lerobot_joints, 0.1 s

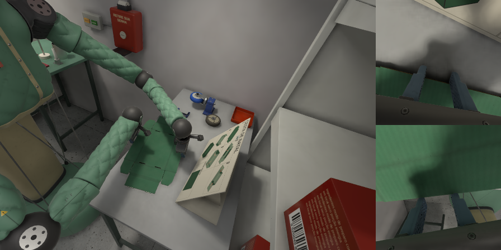R joints 56 18 -87 111 -116 83 -92, 517 161 20, -13 19 -97, 2 -98 -19, 41. L joints 46 31 -58 95 40 -100 48, 804 162 21, 13 18 -97, 0 -98 -18, 40. Torso joints 758. Base. Camera 853 -425 774, -7 72 -69, 96 23 14
{"right_j1.pos": 55.7, "right_j2.pos": 18.3, "right_j3.pos": -86.6, "right_j4.pos": 110.7, "right_j5.pos": -115.9, "right_j6.pos": 83.2, "right_j7.pos": -91.7, "right_grip.pos": 37, "left_j1.pos": 45.9, "left_j2.pos": 30.6, "left_j3.pos": -57.9, "left_j4.pos": 94.9, "left_j5.pos": 40.2, "left_j6.pos": -100.5, "left_j7.pos": 48.4, "left_grip.pos": 36, "t1.pos": 757.8, "forward.pos": 0.0, "left.pos": 0.0, "turn_left.pos": 0.0}

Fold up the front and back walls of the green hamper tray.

{"right_j1.pos": 56.0, "right_j2.pos": 18.5, "right_j3.pos": -86.5, "right_j4.pos": 110.5, "right_j5.pos": -115.9, "right_j6.pos": 83.1, "right_j7.pos": -92.4, "right_grip.pos": 37, "left_j1.pos": 45.9, "left_j2.pos": 30.6, "left_j3.pos": -57.9, "left_j4.pos": 95.1, "left_j5.pos": 40.7, "left_j6.pos": -101.0, "left_j7.pos": 48.2, "left_grip.pos": 36, "t1.pos": 757.8, "forward.pos": 0.0, "left.pos": 0.0, "turn_left.pos": 0.0}
